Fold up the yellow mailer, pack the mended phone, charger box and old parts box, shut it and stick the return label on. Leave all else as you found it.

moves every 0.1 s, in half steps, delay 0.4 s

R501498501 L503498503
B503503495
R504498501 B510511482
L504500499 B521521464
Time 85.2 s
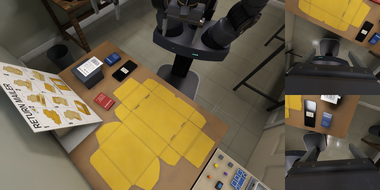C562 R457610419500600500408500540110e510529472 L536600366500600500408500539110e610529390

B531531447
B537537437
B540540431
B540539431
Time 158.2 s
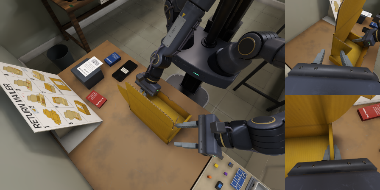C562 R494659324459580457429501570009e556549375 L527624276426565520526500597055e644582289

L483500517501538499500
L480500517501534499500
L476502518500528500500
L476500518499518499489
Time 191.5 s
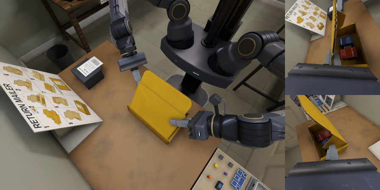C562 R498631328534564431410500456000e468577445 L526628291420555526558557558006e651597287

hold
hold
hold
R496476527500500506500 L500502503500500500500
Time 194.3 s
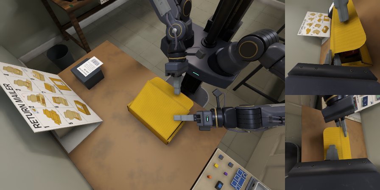C562 R535631318508574433441449437000e492547412 L530635295409539513541584536006e662608292

R482516487 L503496509501502501500
R490516496 L504502510494502508500
R497520503 L507510513487502513500
R506522509 L507514513483504517500
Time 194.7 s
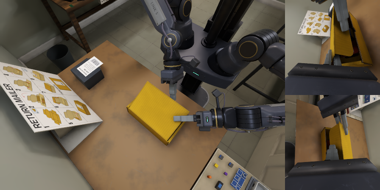C562 R531636314508574434441450437000e489551408 L530635294409539512540584537006e662606292

R508518511 L507516513483504517500
R510514513 L507518513484502515500
R510508513 L506518511484502513500
R510504513 L506518511486502511500
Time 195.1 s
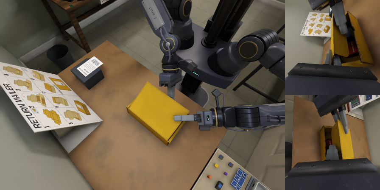C562 R531640314508575434441450436000e488552406 L531636295406532509534589530006e664611293

R507502510 L504516510489502508500
R503500506 L503512509493502504500
hold
L501504507500502500500
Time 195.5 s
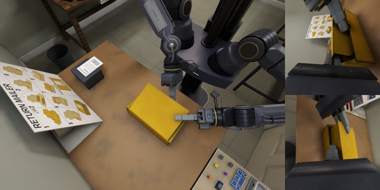C562 R533642317507575434441450436000e488554405 L532639296403523506524595520006e667621296

L501504507
hold
R497492503
R494464503
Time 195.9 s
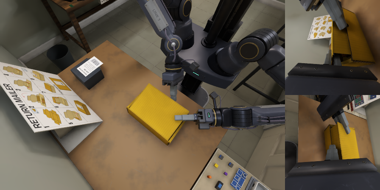C562 R534642317507575434441450436000e488554405 L532640296402521505521596517006e667625297

R487438498
R466442483499496501500e508476537
R445468470499494501500e483508522 L501504507499504499513
R449498474e476522504 L500500503
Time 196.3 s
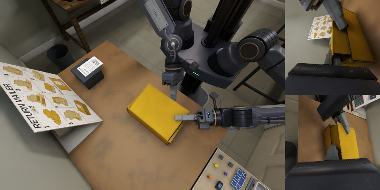C562 R533640317507575435441450436000e489552406 L532640296402521505521596517006e667625297

R469514486499496499500e483518494 L499496501
R490514499e492510494
L503496503
L523492503
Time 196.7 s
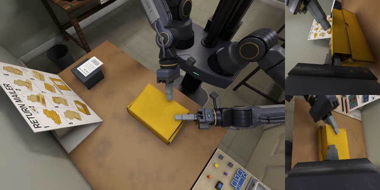C562 R524634312509575435443450435000e488551412 L532640297402521506522596517006e667626298

L548486500
L571482498
R500504503 L572482499501500499481
R503514506 L547484496511500489500
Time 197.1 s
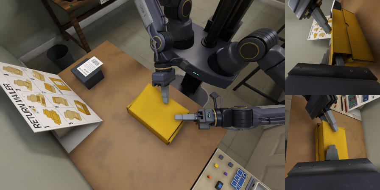C562 R524635312511574434443450434000e487552411 L533639296402521507522596517019e669627299

R506526509 L514486497521500482500e506444486
R506534509 L496486496527500476500e489428466
R504530507 L494488497527500476500e485428467
R504526507 L496486499527500476500
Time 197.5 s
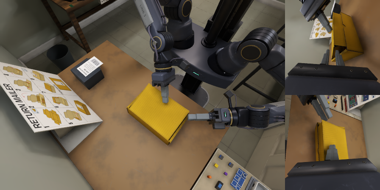C562 R524636312510575434443450435000e487552411 L546636296403523507524595520019e679631309

R504522507 L496486499528500478500
R503516506 L496486499528500478500
R501510504 L496488499526500478500
L497490500516500485500
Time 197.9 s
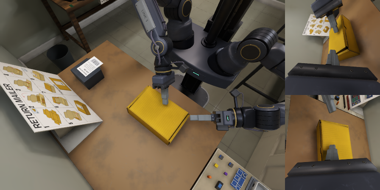C562 R524642313510575434443450435000e486554408 L546633294408537513539584537000e676616303

hold
hold
hold
R497466520501502504500 L494498497507498487500
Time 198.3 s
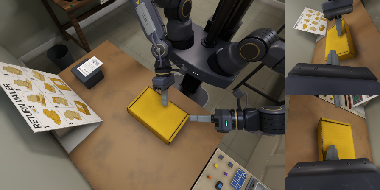C562 R525644313510575434443450435000e485556407 L545631294414547520551570551000e671606299

R486438537501504507510 L487496490514494475500
R457442553501508513507 L485492487517492469500
R430474563503512517509 L485494487519492470500
R415492567504514521500 L486494486520492469500
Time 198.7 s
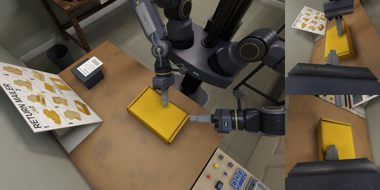C562 R524643314509575435443450435000e486554408 L544631293416550521553567553000e670604298

R415494567504514521507 L486494486519492468500
R413494569504514521500 L485494484519492468500
R413494569504514521506 L483494486519492468500
R415494567503514523500 L486494486519492468500
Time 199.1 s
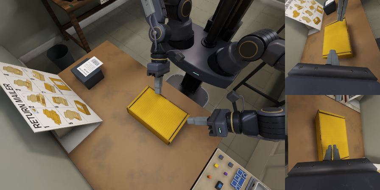C562 R512635326496576436445444438004e493544423 L541630290427564524562546564000e660590294

R415492567503514523503 L486494486517494469500
R415494567504514521500 L486494486517492469500e432488482
R415494567504516521503 L485494487516492470500
R415498570498516524500 L490496493511496480500
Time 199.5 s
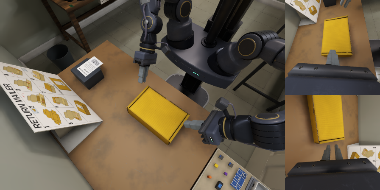C562 R494634340478576439448437442015e499538435 L538629286442576530566522572000e647581290

R420500570493512527504e498508541
R434506567486510525500e476524549
R450508558480506525503e457540553
R463510545479502521500e442556560
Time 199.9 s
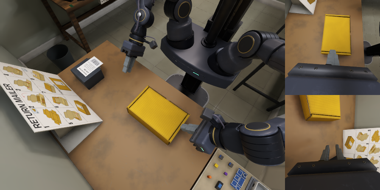C562 R476633353460572443452431446021e504536443 L535628284456582537565501576000e635579287

R477510531481500515500e429580576
R481510527483502514500e417620604
R480506528486502514504e423668629 L501500501
R480506528486502514500e444700634
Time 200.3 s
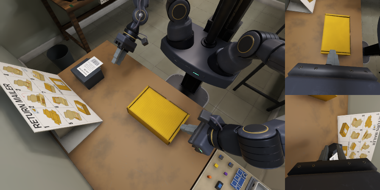C562 R465635365446557438463418457028e497543454 L535628284456582537565500576000e635579287

R480504528487502513500e474718621
R480506525487502513500e502732605
R480506525486502511500e532736578
R479510527486502511500e560732556
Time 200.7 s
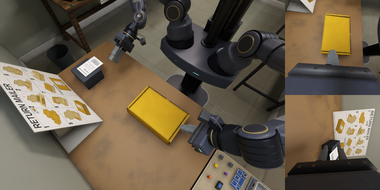C562 R461636370441545433471411467032e483573478 L535628284456582537565500576000e635579287

R467514532486502514500e592722536
R457518536484502515500e609686522
R450520538484502515500e605638512
R446520536487500513500e582590504
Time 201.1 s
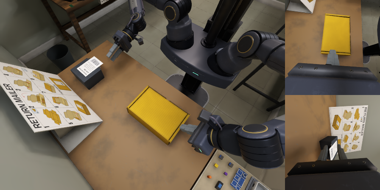C562 R457638376437533430477406476032e488620495 L535628284456582537565500576000e635579287

R460514525491500508500e550548499
Re521520499
R500500503
R501500501
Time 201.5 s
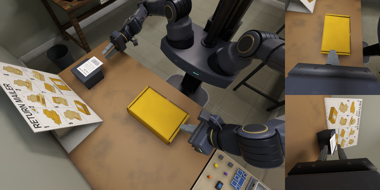C562 R446642383434520428487402485032e508649498 L535628284456582537565500576000e635579287

hold
hold
R503498500
L503498500
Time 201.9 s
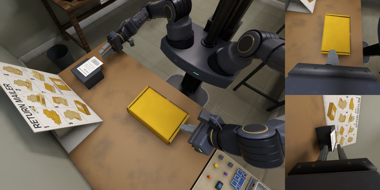C562 R444643385433517428488401487032e511651498 L535628284456582537565500576000e635579287

hold
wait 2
R490500487
R479502473
R472504466 L501498501
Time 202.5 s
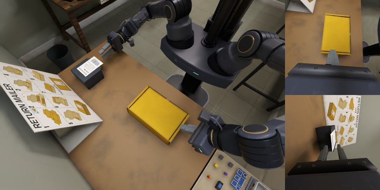C562 R444643384433517428488402487032e511651498 L535628283456582537565500576000e635579287

R473504470499500499500
R485502481
hold
hold
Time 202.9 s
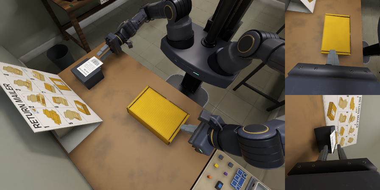C562 R440643380433517428488402487032e506653493 L535628283456582537565500576000e635579287

R501498501500500500469
hold
hold
hold
hold
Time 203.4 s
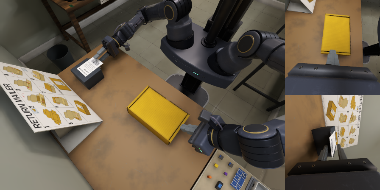C562 R438644377433517427488402488032e503654491 L535628284456582537565500576000e635579287

hold
hold
hold
R504474504
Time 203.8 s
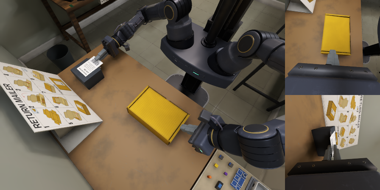C562 R438643377433517427488401488000e503654491 L535628283456582537565500576000e635579287

R508446503501500499500
R523434486504498496500
R537438458507498493500
R547454434511498489500
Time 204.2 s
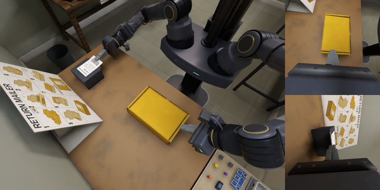C562 R438643377433517427488401488000e502653491 L535628283456582537565500576000e635579287

R556464420514498489500
R562472414516496487500e399452395
R564472411516496487500e405448378
R567474414513498487500e419446369
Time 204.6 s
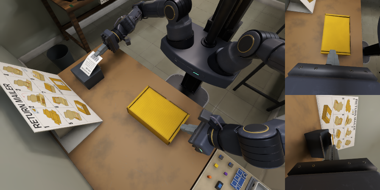C562 R443631372435522428485403484000e488642486 L535628284456582537565500576000e635579287

R573478420509498492500e439454369
R580490433501498499500e464480378
R588498444494500506500e478502387
R585502455491500508500e490510398
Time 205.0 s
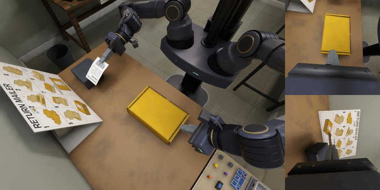C562 R455625354439536429476407473000e469632462 L535628284456582537565500576000e635579287

R578504462491500508500e494506408
R572504465490500507500e484424421 L499500504
R574508467490498507500e482334419 L483504514
R572506468491500508500e504300398 L466510525
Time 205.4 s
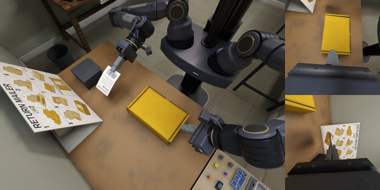C562 R472624341440536429476407473000e463630439 L535628283456582537565500576000e635579287

R574512467490500507500e538328373 L453516532
R585518461487500510500e565372344 L445518538500498500500
R592524460487500510500e586426334 L442518541
R599524458486500511500e599468335 L439518543
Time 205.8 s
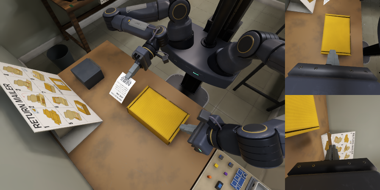C562 R487625333438527426482404479000e461604420 L533629285456582537565500576000e633580287

R594530461487500510500e602494358 L440518542
R578536468490500507500e597504388 L440518542
R555542479494500506500e580506419 L440518542
R527544490497500503500e557506450 L440520542499498499500
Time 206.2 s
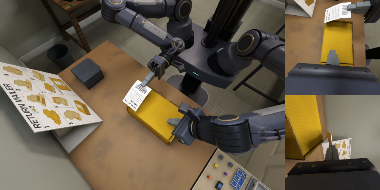C562 R504629325436516425489401488000e478586387 L521633292456582537565500576000e623581285

R507536499e536504473 L449514536
R500518503 L473506521
hold
hold
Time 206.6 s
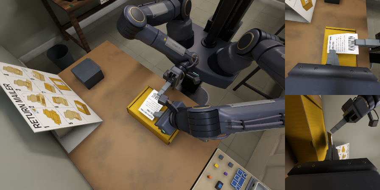C562 R518637319436507424495400495000e495587369 L509637301456582537565500576000e611583285

hold
hold
hold
R499498504
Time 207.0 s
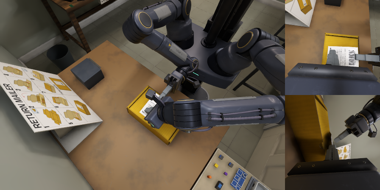C562 R519641318436507424495400495000e496587367 L504639304456582537564500577000e608583285

hold
hold
hold
L500514503
L497528503500502500500
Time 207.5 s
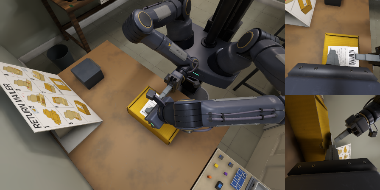C562 R518641319436507424495400495000e496587368 L504639304456582537564500577000e608583285

L500528503
L500518503
R501496501 L500512503
R501492501500500500514e508484500 L499512501
Re510484499
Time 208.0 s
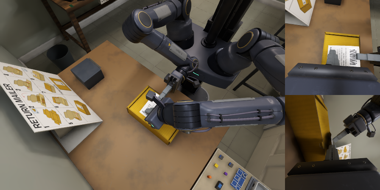C562 R518641319436507424495400495000e496587368 L504643304457582537565500576000e607585285

L499512501500500500500
hold
hold
hold
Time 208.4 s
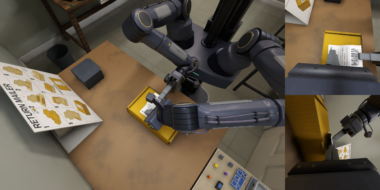C562 R518640318436508424495400494000e497585368 L504644304456582537565500576000e607586284

hold
hold
R515498521e538474485
R527492541e582436475
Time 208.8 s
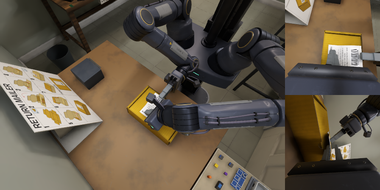C562 R519640319436507424495400495014e497585368 L504644304456581538565500576000e607586284

R508474557504500496500e574400503
R468458562510500493500e535376550 L501508504
R434458559516500487500e501366595 L507498510
R418460553519502485520e471374630 L514488520
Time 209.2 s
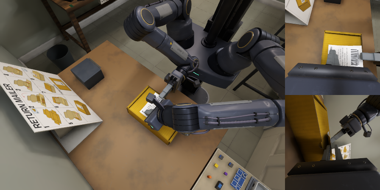C562 R520640321436507424495400495014e505579365 L504644304456582538565500576000e607586284

R413464549519502485500 L528490537
R413462549517502486538 L535498544
R416464546516500487500 L527514533
R413462546514500489534 L511520514
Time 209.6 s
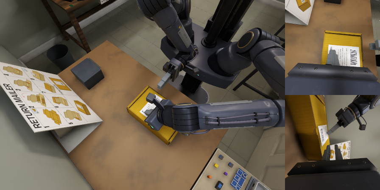C562 R513633332437517424489401487014e507554381 L504644305456582537565500576000e608585285

R412464545514500489500 L503514503
R419468540513500490500 L503510503
R449478528507500493500 L508498509
R483492511 L517486520
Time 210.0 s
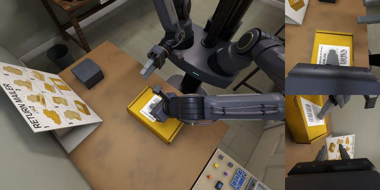C562 R495626341439532428479405476057e502538416 L510644311456582537565500576000e612582285

L528490534
R501498501500500500500 L536502543e525486503
L528516531
L511520514
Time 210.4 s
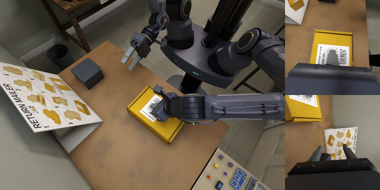C562 R482620348441540430474408470070e508533434 L511644312456582537565500576000e614581285

L501516504
hold
hold
hold
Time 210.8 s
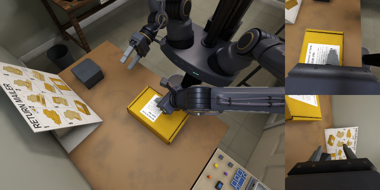C562 R482620348441541430473409469070e508533434 L516645319456582537565500576000e617579286

L507474496500500497510
L517436486500500497516
L537420466
L557436447500500500530e566486510
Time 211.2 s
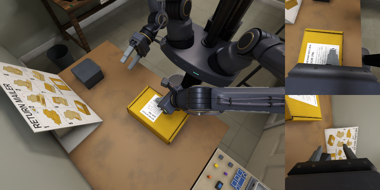C562 R482620348441541430473409469070e508533434 L516645319456581537565500576000e617579286

L567452434e569500508
L571456430500500500522
L571456430
L571456430500502500514
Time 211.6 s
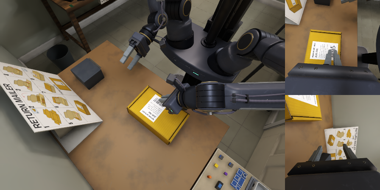C562 R482620348441540430473409469070e508533434 L523632312456582537564500577021e626574288

L570456431
L568458433500500500514
L570456431e538502513
L566458438
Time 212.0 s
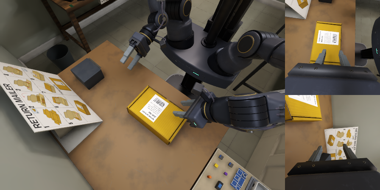C562 R482620348441540430473409469070e508533435 L537623297456582537564500576056e640573291

L544474459
hold
hold
hold
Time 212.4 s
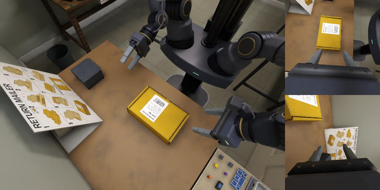C562 R482620348441541430473409469070e508533435 L551615283456582537564500577070e648572295

L500498503
hold
hold
hold
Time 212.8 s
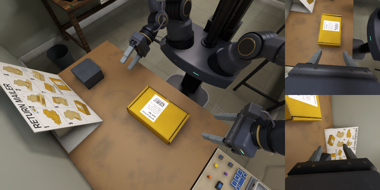C562 R482620348441541430473409469070e508533435 L553614281456582537564500576070e649572295

hold
hold
hold
hold
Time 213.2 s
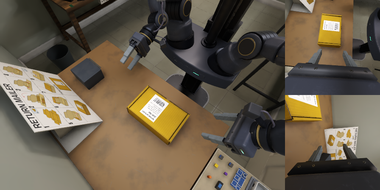C562 R482620348441541430473409469070e508533435 L553613281456582537564500576070e649572295

hold
hold
hold
hold
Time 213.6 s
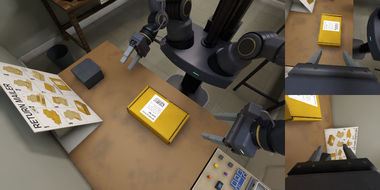C562 R482620348441541430473409469070e508533435 L553613281456582537564500576070e649572295

done
